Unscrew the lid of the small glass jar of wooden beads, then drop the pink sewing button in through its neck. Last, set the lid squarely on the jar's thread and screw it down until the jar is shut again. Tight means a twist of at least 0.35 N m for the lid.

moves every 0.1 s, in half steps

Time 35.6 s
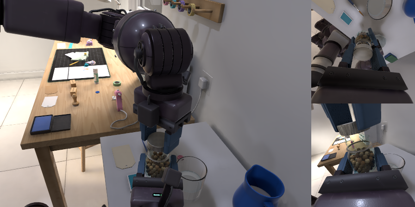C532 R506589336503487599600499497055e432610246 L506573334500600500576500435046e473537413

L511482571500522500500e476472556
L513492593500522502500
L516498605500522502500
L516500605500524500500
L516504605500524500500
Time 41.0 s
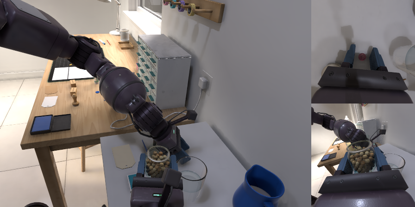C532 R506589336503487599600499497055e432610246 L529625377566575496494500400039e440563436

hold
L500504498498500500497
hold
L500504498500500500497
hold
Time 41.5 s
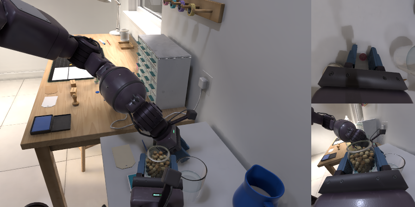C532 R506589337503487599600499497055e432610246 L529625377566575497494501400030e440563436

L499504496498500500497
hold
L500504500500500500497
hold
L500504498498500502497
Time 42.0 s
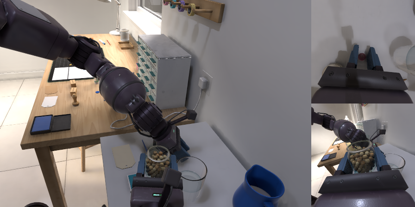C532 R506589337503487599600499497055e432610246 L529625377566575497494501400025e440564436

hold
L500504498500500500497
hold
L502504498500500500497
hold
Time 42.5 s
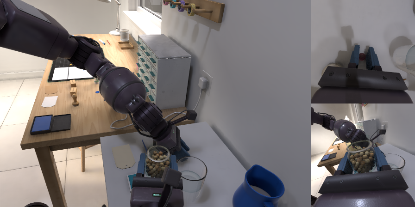C532 R506589336503487599600499497055e432610246 L529625377566575497494500400021e440564436

hold
L500504500
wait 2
L500494500e505492503
L500482500e505484507
L500456498500502500500e506472513
L497436492500506500500e507462519
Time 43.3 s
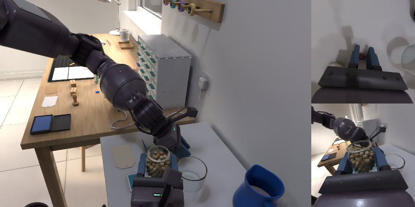C532 R507589336503487599600499497055e432610246 L529621377565576496494500400021e441561438

L494416489500510500500e510450525
L494404487500512500500e510440527
L494394487500514500500
L494392485500514500500
L493394483500514500500
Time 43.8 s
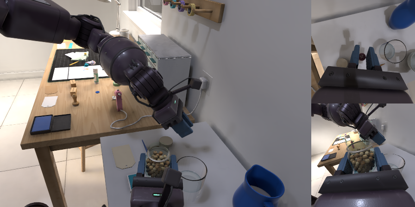C532 R506589336503487599600499497055e432610246 L528595373565575489483500401021e443545444

L490396477500514502500e515432516
L484400464500516502500e520434509
L478408451500518500500e520444501
L469428432500518500500e526464488
L463446419500518500500e535480476
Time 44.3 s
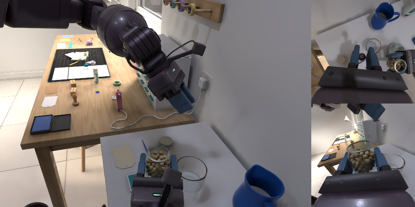C532 R507589337503487599600499497055e432610246 L523570362562575480469500405021e448531445

L457472408500516500500e541498465
L457490404500514500500e546510456
L454500402500514500500e547518450
L457506406500514500500e545522448
L466516426498514500500e532524457
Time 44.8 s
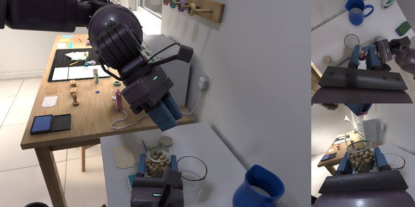C532 R506589337503487599600500497055e432610246 L511567337559575471456501410021e460533434

L478526449498514500500
L488530476500512500500
L497524492500508500500
L500514498
L498506500500502500500
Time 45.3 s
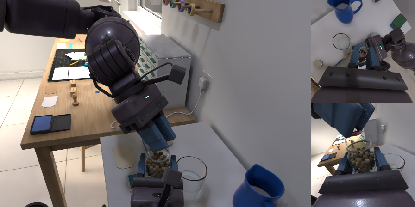C532 R506589336503487599600499497055e432610246 L508573330556575466448500414021e462538430

hold
hold
L500500500500500500515
hold
hold
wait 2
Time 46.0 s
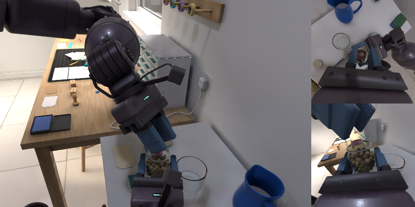C532 R506589336503487599600499497055e432610246 L508573330556575466448500415035e462538430

hold
L500500502
L501494508500498502500
L503486518503496506500
L506480540506492509500
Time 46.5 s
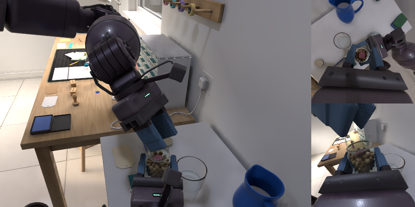C532 R506589336503487599600500497055e432610246 L509572332555577467449500414036e461536431

L510482563508488513530
L512494589509484517500e469458545
L514510605509482521500e459462551
L516518613509482521500e455468550
L516520613510480523500
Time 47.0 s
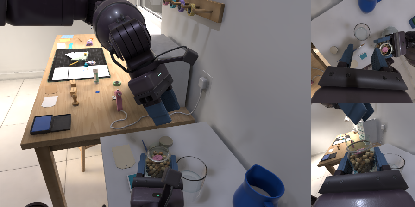C532 R506589336503487599600500497055e432610246 L512571355546586480462500408056e453527442

L513528611510480525500
L512538605510480525500
L511556597508478525500
L512570587506476527500
L507588570506478527500
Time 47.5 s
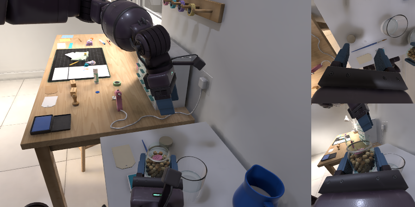C532 R506589337503487599600499497055e432610246 L515581380530595493478500402066e445527449

L504598552504480526500e506534489
L502606536504480524500e513542480
L502604528503480522500e514546475
L499596520501484520500
L499580516501486516500
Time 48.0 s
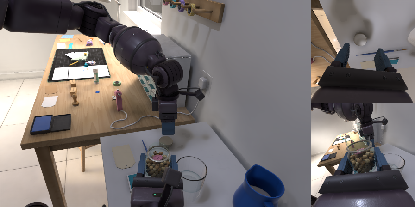C532 R506589336503487599600499497055e432610246 L515608392508600500497500400066e448538444

L500554510500490512500
L499532506501494508500
L500514502
hold
hold
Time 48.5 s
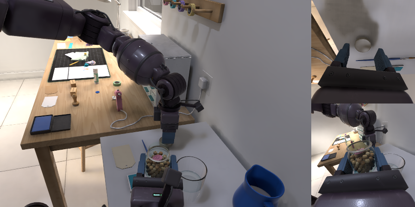C532 R506589336503487599600499497055e432610246 L515618394500600500503500400066e449542441

hold
hold
hold
hold
hold
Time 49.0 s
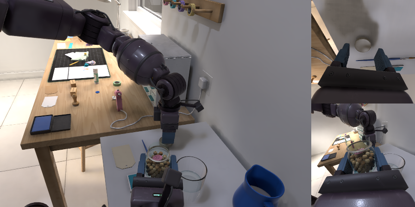C532 R506589336503487599600500497055e432610246 L515618394500600500503500400066e449542441

hold
L498508502
L496518503
L496532501
L498538500
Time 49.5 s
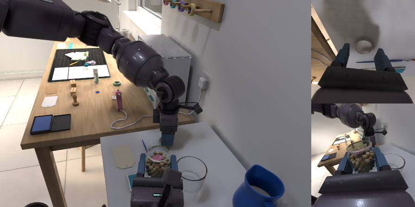C532 R506589336503487599600499497055e432610246 L514622394500600500503500400066e449544440

L498534500
L500524500
L500512500
L500504500
L500500500
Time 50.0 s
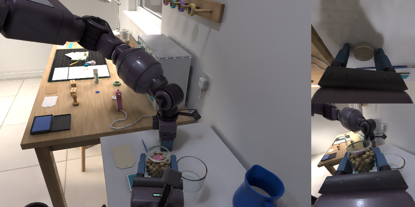C532 R506589336503487599600499497055e432610246 L514627394500600500503500400066e449547439

L500500500500500500460
L500500500500500500460
L500500500500500500460
hold
L500500500500500500460
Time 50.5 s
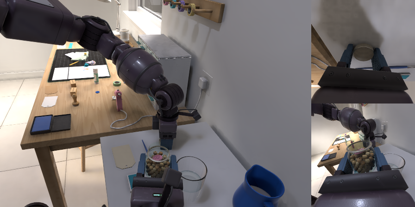C532 R506589336503487599600499497055e432610246 L514627394500600500503500400047e449547439

L500500500500500500490
L500500500500500500490
L500500500500500500490
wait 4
L500490500500496500500
L500478498500494500500
L499458496500490500500
L499440492500486500500
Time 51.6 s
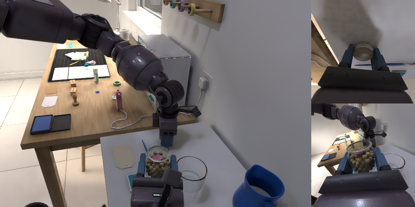C532 R506589336503487599600500497055e432610246 L514623394500600500507500400046e448545440

L498418488500482500500
L496406485500480500500
L497398482500480500500
L497398480500480500500
L497398478500478500500e509448507
